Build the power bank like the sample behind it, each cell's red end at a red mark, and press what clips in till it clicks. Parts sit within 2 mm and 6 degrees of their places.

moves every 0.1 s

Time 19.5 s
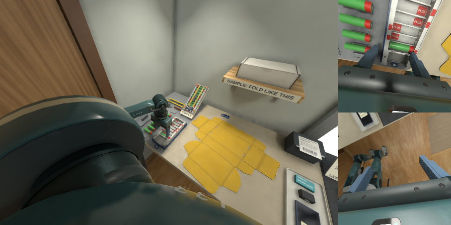C541 R614555202499600500568501426110e589517133 L488632358501600500580499440076e422583324 E547541

L458499517e473483489
L455503518e475485487
L460506517e480490486
L467509514
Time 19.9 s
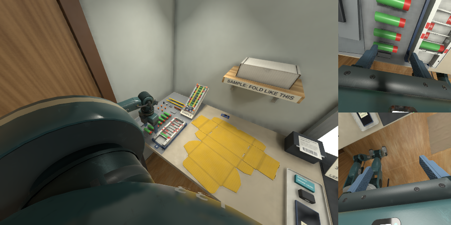C541 R614555202499600500568501426110e589517133 L470633365501600499580499440076e412577319 E547541

L478509509
hold
hold
hold
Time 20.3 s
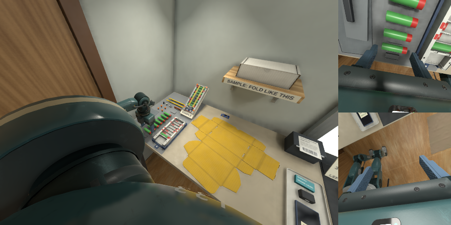C541 R614555202499600500568501426110e589517133 L466635366501600499580499440076e410577316 E547541

L500500500
hold
L500505500
L500509500
L500510499
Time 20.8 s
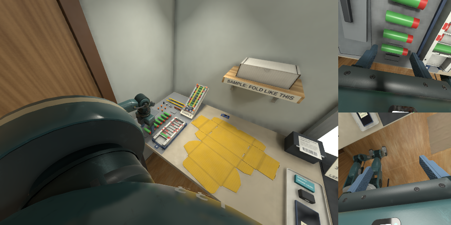C541 R614555202499600500568501427110e589517133 L466638366500600500580499440076e411577316 E547541

L500508499500500500481
hold
hold
hold
L501499500500501500500
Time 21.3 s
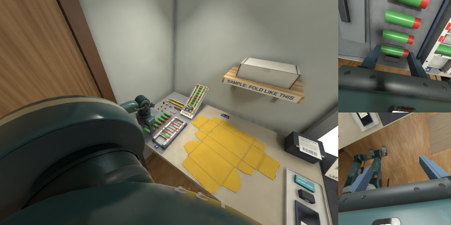C541 R614555202499600500568501426110e589517133 L466639366500600500580499440063e411578316 E547541

L503492500500506500492
L505484499500514500500
L508483498500528501500
L510486498500541501500
